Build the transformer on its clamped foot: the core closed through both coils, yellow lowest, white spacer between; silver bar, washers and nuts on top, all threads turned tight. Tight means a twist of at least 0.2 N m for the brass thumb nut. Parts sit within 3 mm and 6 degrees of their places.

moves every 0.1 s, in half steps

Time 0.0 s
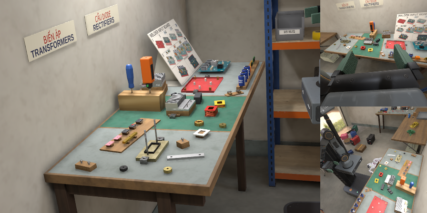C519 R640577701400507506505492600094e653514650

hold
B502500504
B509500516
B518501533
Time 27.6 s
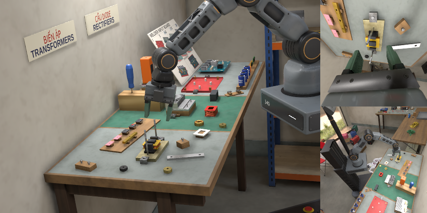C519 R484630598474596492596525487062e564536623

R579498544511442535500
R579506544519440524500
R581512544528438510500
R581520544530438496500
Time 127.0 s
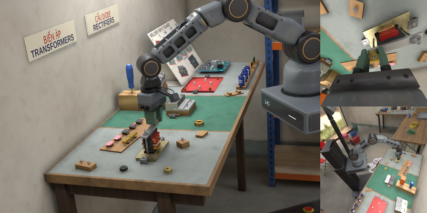C519 R479636603499600501440500420026e553549622

R500500500496608501500
R500500500498608500500
R500500500498608500500
R500500500498608502500
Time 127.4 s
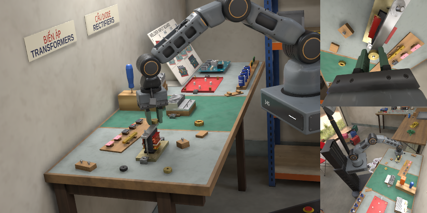C519 R479636603499600500401499485026e553549622

R500500500498608502500
R500500498498608502500
R498500498498608500500
R498500500498600500514
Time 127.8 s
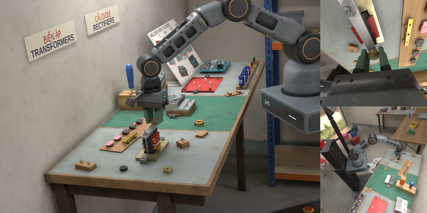C519 R479636603499600500420499560026e553549622

R498498500498568500500
R498498500500530500500
R500500500500508500500
hold
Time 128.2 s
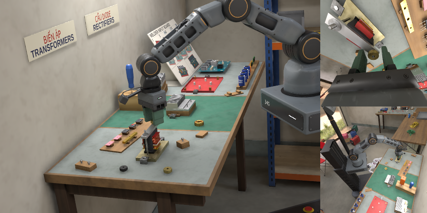C519 R479636603499600500442499581040e553549622

R500500500
hold
hold
hold
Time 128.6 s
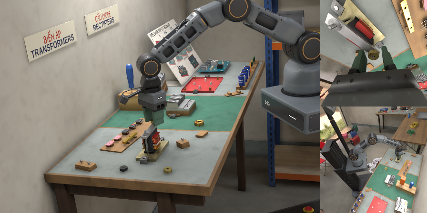C519 R479636603499600500442499581040e553549622

R500482498499492506500
R499464492496482515500
R499454480495468525500
R501460466496454531504
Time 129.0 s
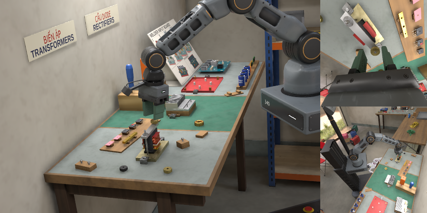C519 R478629601486599497430493571040e557543623

R504470453499446534500
R505480449503442534500
R507488449506438529500
R507490449508438527500
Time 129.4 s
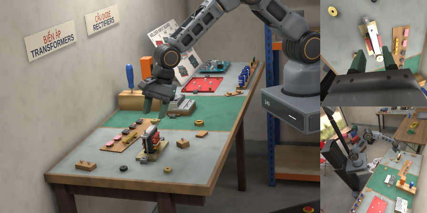C519 R480625590467594489410473534044e564537621

R507494451511438525500
R508496453515438522500
R508500453517438520500
R508500455519438520500
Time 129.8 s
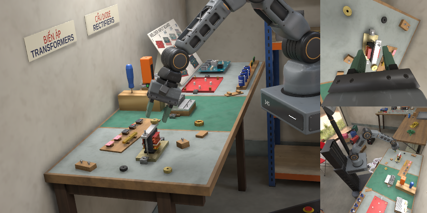C519 R481625580459589482411457489044e567535618

R508504456523438517500
R508506456524438515500
R508508456524438513500
R510510458524436513500
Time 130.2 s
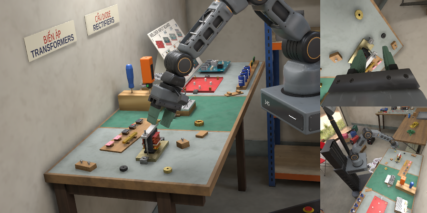C519 R483626572458588479427454449044e567537614

R510512458526436513500
R511514460526438513500
R509520460527438508500
R509526462527438506500
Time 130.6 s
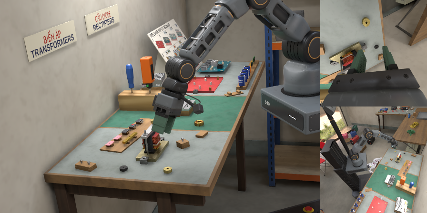C519 R485629562462590478468465412044e566540610

R510534468529438502500
R510538472528438498500
R507542479529440494500
R508548483529442492500
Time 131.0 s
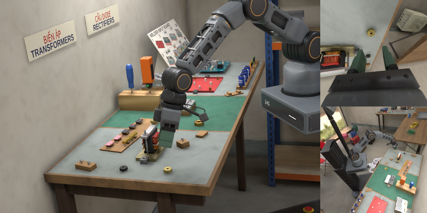C519 R486637557472594482505482402044e562547605

R507550489527444490500
R505548493523450489500
R504542497517460490500
R504538499513468492500
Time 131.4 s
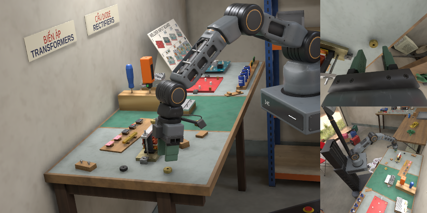C519 R488648555485598491542498409044e558557600

R502528500509478495500
R502520500505486495500
R500510500502492498500
hold
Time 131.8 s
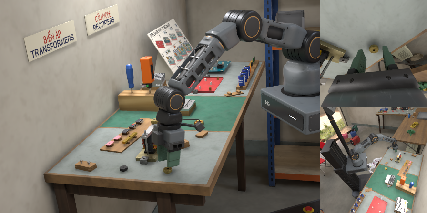C519 R488651555489599493551500414044e556562599

R500500500
hold
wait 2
R498504498503500494500
R495508497509500489500
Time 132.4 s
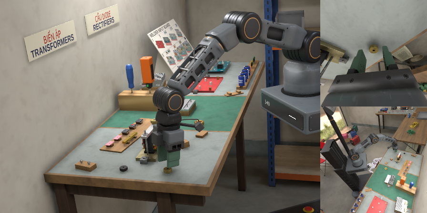C519 R488651555490599493550499414044e556563599

R494512497510502486500
R497514496508502487500
R500518498507500491500
R500522500503500495500
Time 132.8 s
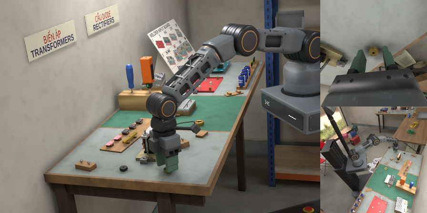C519 R487655554499600500550501413044e553572597

R500520500502500498500
R500516502
R500510500
hold
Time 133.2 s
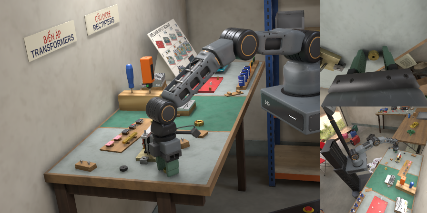C519 R487658554500600501550501413044e552575597

hold
R500500500500500500475
hold
hold
hold
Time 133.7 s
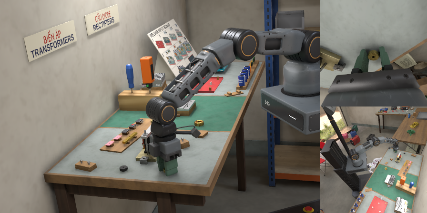C519 R487658554500600501550501413027e552575597

hold
hold
hold
R500500500500500500492
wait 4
R500480500498494502500
R498458500495486507500
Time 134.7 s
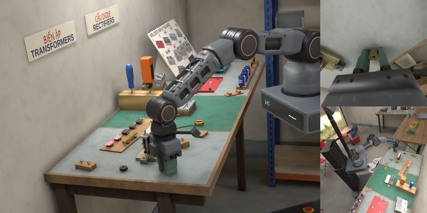C519 R487657554500600500551500414026e553574597

R496442501492470515500
R496442501491454521500
R494446499493442523500
R494450501495440525500
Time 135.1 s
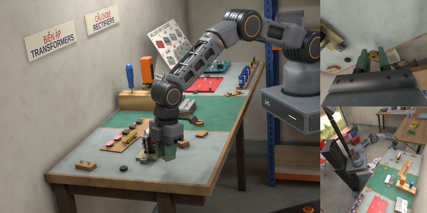C519 R486645554487599492574505433026e557560600

R492454503498438527500
R493456505500438526500
R491458507505438525500
R489460510509438525500
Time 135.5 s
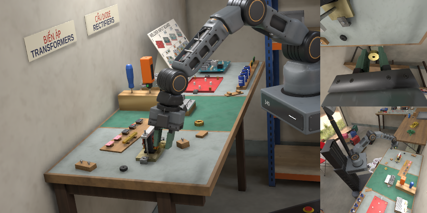C519 R485636555474595484594521472026e561550603

R488464514511438523500
R488466518515438522500
R487470522519438520500
R485472522523438517500
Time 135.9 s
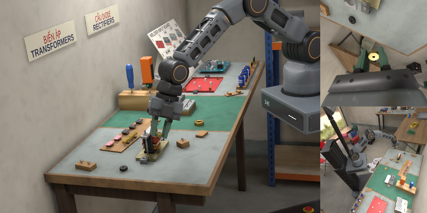C519 R482630558467592480593535512026e563544607

R484480528524440513500
R482482531525440509500
R482486533527438506500
R481492535529438502500
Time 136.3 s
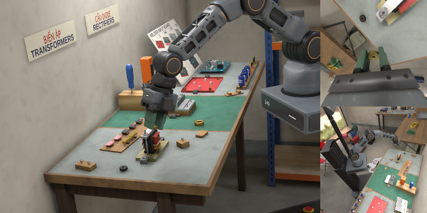C519 R479625565469593483570535562026e562544610

R481496537528438498500
R481498537527438494500
R481500539525438491500
R479502541524440487500
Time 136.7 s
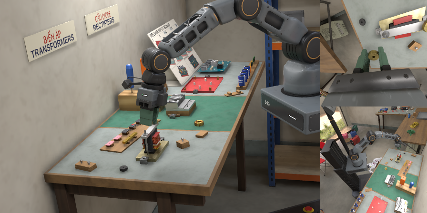C519 R475624573479597490536517592026e558548611

R481508541522446483500
R485514536517454479500
R490520528513464480500
R494524517510472483500
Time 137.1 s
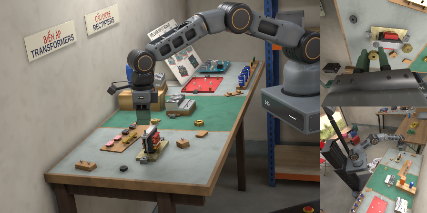C519 R471627581495600498504502600026e551558612

R497524508505484489500
R499520504
R500512502
hold
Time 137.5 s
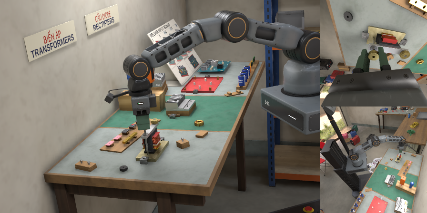C519 R471631582500600500497500600026e548564612

hold
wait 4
R500502500
R498504500502500500500
R498508500
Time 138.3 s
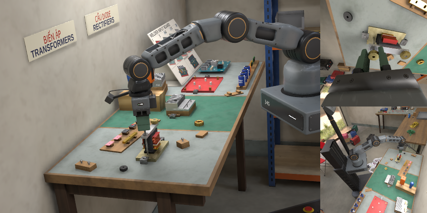C519 R471632582500600500497500600026e548564612

R500508498
R500508500
R500508500
R500510500
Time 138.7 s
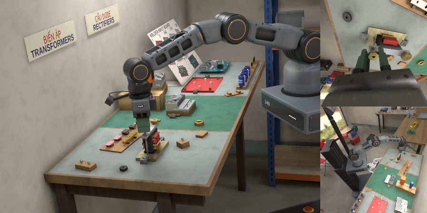C519 R471633582500600501497499600026e548565611

R498512500
R498508500
R498506500
hold
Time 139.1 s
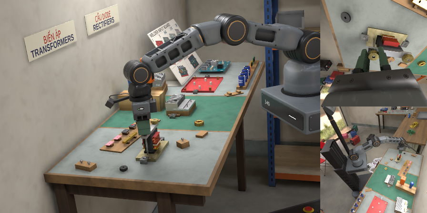C519 R471635582500600501497499600026e548566611

hold
R498500500500546500490
R498500500498592500500
R498500500500612502500
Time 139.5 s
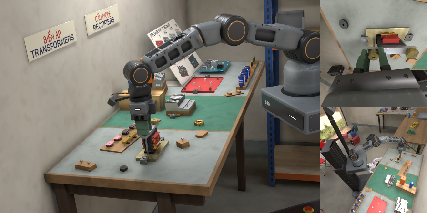C519 R471635582500600501518499598026e548566611

R498500498500614502500
R498500498500616502500
R498500498500618500500
R498500498498616502500
